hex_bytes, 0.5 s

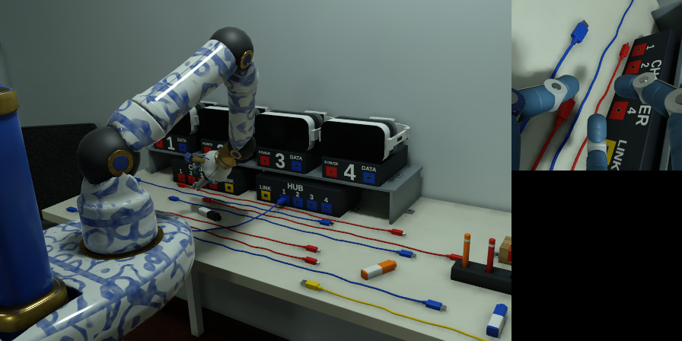R -195 526 1467, -54 56 63, 46 -42 78, 35, tips 0 -25 147, 22 13 147, -22 13 147. Base. Camera 612, -2 33 94, 100 6 0

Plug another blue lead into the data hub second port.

815766ACFAA198B5F6C12800800800800800800800800800800800800
